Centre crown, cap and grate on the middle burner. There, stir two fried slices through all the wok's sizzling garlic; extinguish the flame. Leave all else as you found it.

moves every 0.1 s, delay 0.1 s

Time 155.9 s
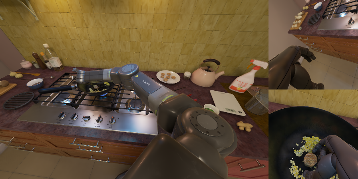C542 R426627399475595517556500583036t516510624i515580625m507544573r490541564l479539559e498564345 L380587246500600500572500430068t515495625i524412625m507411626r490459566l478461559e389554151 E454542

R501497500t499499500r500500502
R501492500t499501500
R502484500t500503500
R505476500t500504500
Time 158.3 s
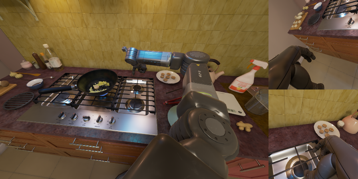C542 R510600411481595525580500560034t515513624i515580625m507544574r490541566l479539559e569551349 L380587246500600500572500430068t515495625i524412625m507411626r490459566l478461559e389554151 E454542

R549505516500510500500
R549506516500511499500
R548507516500510499500
R545509516500509500500
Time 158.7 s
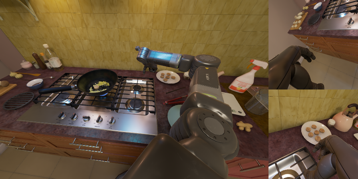C542 R531603419486595527589500546034t515513624i515580625m507544574r490541566l479539559e577553345 L380587246500600500572500430068t515495625i524412625m507411626r490459566l478461559e388554151 E454542

R543512516500509500500
R538516516500508500500
R536519516501506500500
R534520516501506500500
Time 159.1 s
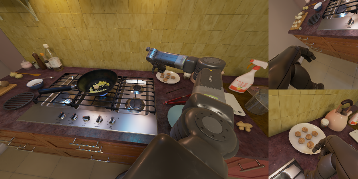C542 R550609426489595528594501535034t515513624i515580625m507544574r490541566l479539559e581555342 L380587246500600500572500430068t515495625i524412625m507411626r490459566l478461559e388554151 E454542

R534521516500506499500
R533522516500505499500
R532521515500505500500
R529519514501505500500e490503507
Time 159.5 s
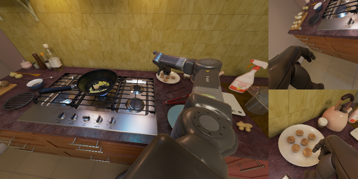C542 R563617432491595529596500528034t515513624i515580625m507544574r490541566l479539559e579557343 L380587246500600500572500430068t515495625i524412625m507411626r490459566l478461559e388554151 E454542

R525516512501505500500e489502506
R520511509501504500500
R513507506
R506503502500501499500
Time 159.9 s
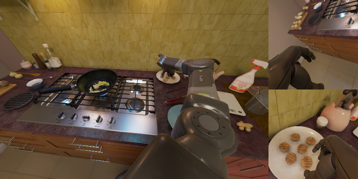C542 R576625438493595530598501521034t515513624i515580625m507544574r490541566l479539559e575558345 L380586246500600500572500430068t515495625i524412625m507411626r490459566l478461559e388554151 E454542

hold
hold
hold
hold
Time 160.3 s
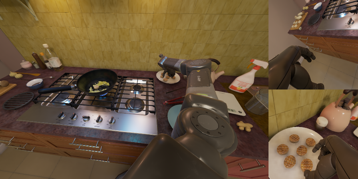C542 R578627439494595530598500519034t515513624i515580625m507544574r490541566l479539559e574558346 L380586246500600500572500430068t515495625i524412625m507411626r490459566l478461559e388554151 E454542

hold
R498498499
hold
hold
R499499499
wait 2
R499501499
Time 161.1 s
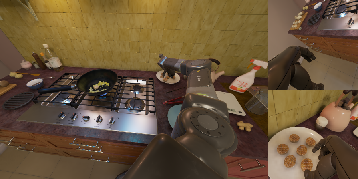C542 R578627439494595530598500519034t515513624i515580625m507544574r490541566l479539559e574558346 L380586246500600500572500430068t515495625i524412625m507411626r490459566l478461559e388554151 E454542

R499505499
R499508500
R499510500
R498511499
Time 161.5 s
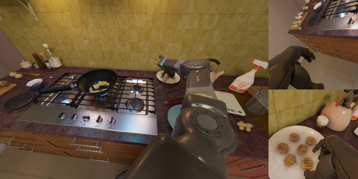C542 R578629439494595530598500519034t515513624i515580625m507544574r490541566l479539559e573559346 L380586246500600500572500430068t515495625i524412625m507411626r490459566l478461559e388554151 E454542

R499511499
R499510499
R499508499
R499505499
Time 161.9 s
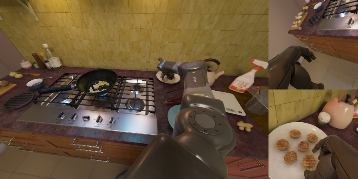C542 R578634439494595530598500519034t515513624i515580625m507544574r490541566l479539559e571561347 L380586246500600500572500430068t515495625i524412625m507411626r490459566l478461559e388554151 E454542

R500503499
R499501499
hold
hold
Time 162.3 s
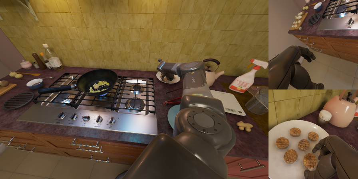C542 R578637439494595530598500519034t515513624i515580625m507544574r490541566l479539559e570562348 L380586246500600500572500430068t515495625i524412625m507411626r490459566l478461559e388554151 E454542

Rt500504500i499496500
Rt500505500i499495500
Ri500495500
Rt500504500i500495500
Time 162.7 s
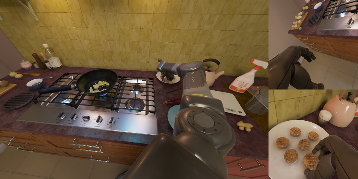C542 R577637439494595530598500519028t515517624i515576625m507544574r490541566l479539559e570562348 L380586246500600500572500430068t515495625i524412625m507411626r490459566l478461559e388554151 E454542

Rt500504500i500495500
Rt500504500i500495500
Rt501502500i501497500r500500499
Rt500502499m500500498r500500498l500500498
Rt500505499i500495499m500500497r500500497
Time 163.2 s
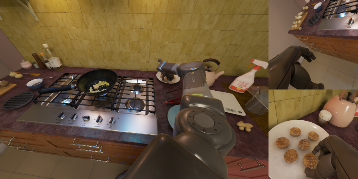C542 R577637439494595530598500519025t515519625i515573626m507544574r490541566l479539559e570562348 L380586246500600500572500430068t515495625i524412625m507411626r490459566l478461559e388554151 E454542

Ri500495499m500500497r500500497l500500498
Rm500500497l500501498
hold
hold
R500495499
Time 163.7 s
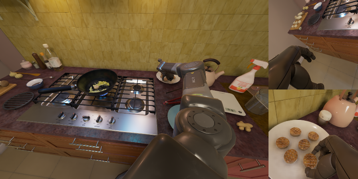C542 R577637439494595530598500519024t515519624i515572625m507544570r491541562l479540556e570562348 L380586246500600500572500430068t515495625i524412625m507411626r490459566l478461559e388554151 E454542

R499490499
R498484499
R496480498
R491477495500498500500
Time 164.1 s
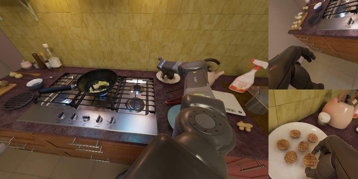C542 R577632439494595530598500519023t515520624i515572625m507544569r491541562l479540556e572561347 L380586246500600500572500430068t515495625i524412625m507411626r490459566l478461559e388554151 E454542

R484475491500497500500
R476474487500496500500
R470474485500495500500
R467474483500495500500
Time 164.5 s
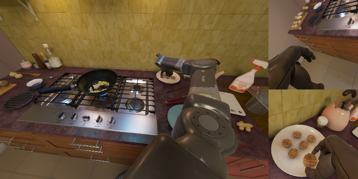C542 R569622435493595530597500524023t515520624i515572625m507544569r491541562l479540556e577557344 L380586246500600500572500430068t515495625i524412625m507411626r490459566l478461559e388554151 E454542

R465474483500495500500
R464474482500494500500
R464474482500494501500
R463477482500494500500
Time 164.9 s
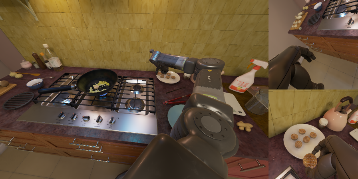C542 R554611428490595530595500532022t515520624i515572625m507544569r491541562l479540556e581555342 L380586246500600500572500430068t515495625i524412625m507411626r490459566l478461559e388554151 E454542

R460480483499493500500e495493503 Le499500500
R456484483499491500500
R453487483500490500500
R450491482500490500500
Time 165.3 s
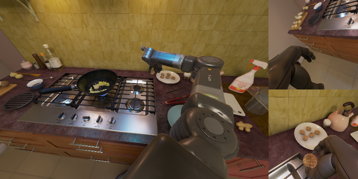C542 R537604421487595528590500543022t515520624i515571625m507544569r491541562l479540556e579554343 L380587246500600500572500430068t515495625i524412625m507411626r490459566l478461559e388555151 E454542

R448492482500489500500
R447493482499489500500e478495510
R448493482499489500500e477493510
R447492482500489501500e475493510 Le500498500
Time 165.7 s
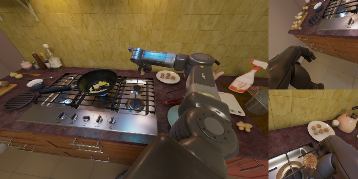C542 R515601413483595525583500556022t515520624i515571625m507544569r491541562l479540556e572553347 L380587246500600500572500430068t515495625i524412625m507411626r490459566l478461559e388555151 E454542

R448493482500489500500
R448493483500489500500
R448494484500489500500
R447495486499490500500
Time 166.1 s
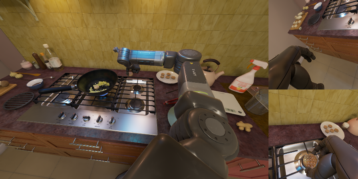C542 R492598406479595522572500569022t515520624i515571625m507544569r491541562l479540556e560550352 L380587246500600500572500430068t515495625i524412625m507411626r490459566l478461559e389554151 E454542

R447497488499490500500e461494507
R447499491499490500500e459493505
R447501493499491499500
R449506495499493499500
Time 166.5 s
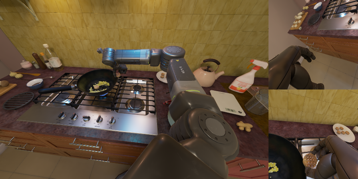C542 R469597401477596518561500579022t515520624i515571625m507544569r491541562l479540556e544548355 L380587246500600500572500430068t515495625i524412625m507411626r490459566l478461559e389554151 E454542

R452511497500495499500
R457517499500497500500
R462520500
R470523501
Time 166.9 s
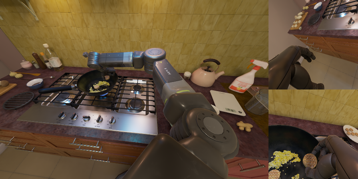C542 R449604400477596515556500583022t515520624i515571625m507544569r491541562l479540556e525550354 L380587246500600500572500430068t515495625i524412625m507411626r490459566l478461559e389554151 E454542

R477524501
R485525500e482511494
R492526500e486510496 Le500499500
R496524500
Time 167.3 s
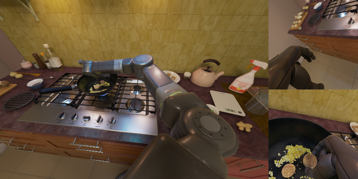C542 R439615400477596515556500583022t515520624i515571625m507544569r491541562l479540556e513557352 L380588246500600500572500430068t515495625i524412625m507411626r490459566l478461559e389555151 E454542

R498524500
R499517500
R500515500
R501509500
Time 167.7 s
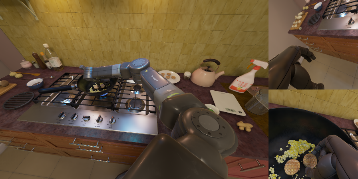C542 R438624400477596515556500583022t515520624i515571625m507544569r491541562l479540556e509560350 L380586246500600500572500430068t515495625i524412625m507411626r490459566l478461559e389554151 E454542

R501505500
hold
hold
hold
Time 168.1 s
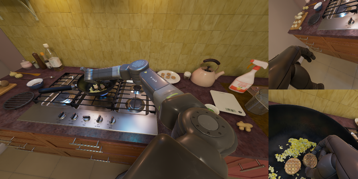C542 R438626401477596516556500583022t515520624i515571625m507544569r491541562l479540556e509562350 L380587246500600500572500430068t515495625i524412625m507411626r490459566l478461559e389554151 E454542

hold
Rt500502500i500498500
Rt500501500i500499500
Rt500499500i500501500
Rt500498500i500502500
Rt500497500i500503500
Rt500497500i500503500
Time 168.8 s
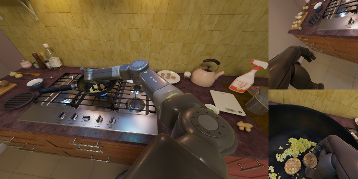C542 R438626401477596515556500583023t515520624i515572625m507544569r491541562l479540556e509562350 L380587246500600500572500430068t515495625i524412625m507411626r490459566l478461559e389554151 E454542

Rt500495500i500506500m500500502r500500501l500500501
Ri500506500m500500503r500500502l500500502
Rm500500504l500499503
Rr499500502
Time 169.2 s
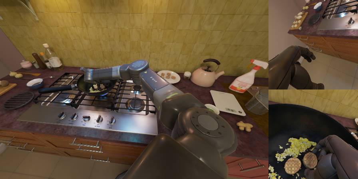C542 R438626401477596515556500583031t515515624i515578625m507543571r491541563l479540557e509562350 L380587246500600500572500430068t515495625i524412625m507411626r490459566l478461559e389554151 E454542

R501497500
R501491500r500500502
R502484499m500500501
R504475499
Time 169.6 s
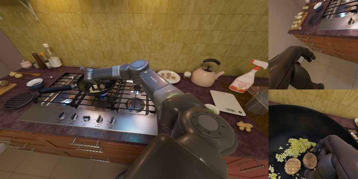C542 R438626401477596515556500583033t515514624i515580625m507544573r490540565l478539559e509561350 L380587246500600500572500430068t515495625i524412625m507411626r490459566l478461559e389554151 E454542

R507468499
R512462497e515477505
R518459495500499499500e521477506
R525461494499498498500e527480506
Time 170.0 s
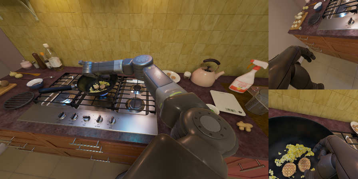C542 R440615400477596515556500583033t515513624i515580625m507543574r490541566l478539559e514555352 L380587246500600500572500430068t515495625i524412625m507411626r490459566l478461559e389553151 E454542

R532469493498496497500e534484506
R539476491498494496500
R545485490497492495500
R549492490497491494500
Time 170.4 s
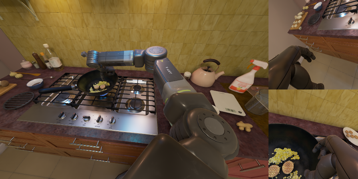C542 R453599397480597513551499586033t515513624i515580625m507543574r490541566l478539559e528548355 L380587246500600500572500430068t515495625i524412625m507411626r490459566l478461559e389554151 E454542

R551496489496490493500
R551498488496489492500e549498495
R552499488497489492500e548500492
R551500489497490493500e547502489
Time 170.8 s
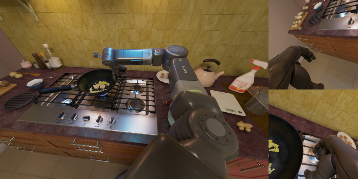C542 R475597392489599506538499593033t515513624i515580625m507543574r490541566l478539559e549547354 L380587246500600500572500430068t515495625i524412625m507411626r490459566l478461559e389554151 E454542

R551502490498490492500
R551504490499490492500
R551505491499490492500
R551506491499490492500
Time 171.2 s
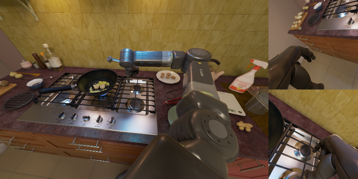C542 R497598387499600502523498597033t515513624i515580625m507543574r490541566l478539559e570549348 L380586246500600500572500430068t515495625i524412625m507411626r490459566l478461559e389554151 E454542

R551507491499490492500
R551506491499491492500
R550506491500491492500
R550506491500490492500
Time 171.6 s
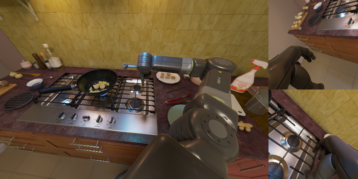C542 R517601384509600502510498599033t515513624i515580625m507543574r490541566l478539559e589554336 L380586246500600500572500430068t515495625i524412625m507411626r490459566l478461559e388554151 E454542

R550507491500490492500e536515458
R551507491499490492500e533515455
R550507491499490492500e530512453
R550507491500490492500e524511452
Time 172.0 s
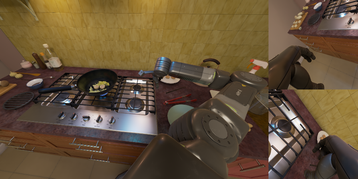C542 R542604380521598504493498600033t515513624i515580625m507543574r490541566l478539559e604560319 L380586246500600500572500430068t515495625i524412625m507411626r490459566l478461559e388554151 E454542

R548508492500491492500
R546511493500493494500
R543516494500495495500
R539520495500497497500
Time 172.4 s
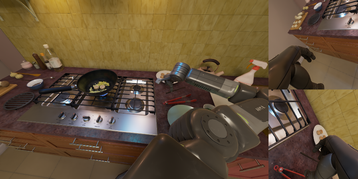C542 R561608377530595507481499598033t515513624i515580625m507543574r490541566l478539559e614564299 L380587246500600500572500430068t515495625i524412625m507411626r490459566l478461559e388554151 E454542

R536522496e506504469
R532522497e504507473
R527520497
R520515498
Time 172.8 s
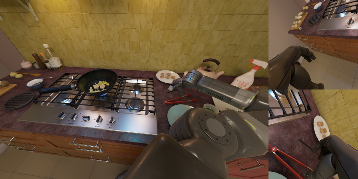C542 R580617374533594508477500597033t515513624i515580625m507543574r490541566l478539559e617565285 L380586246500600500572500430068t515495625i524412625m507411626r490459566l478461559e388554152 E454542

R513511499
R505505500500499499500
hold
R499499500500500500500
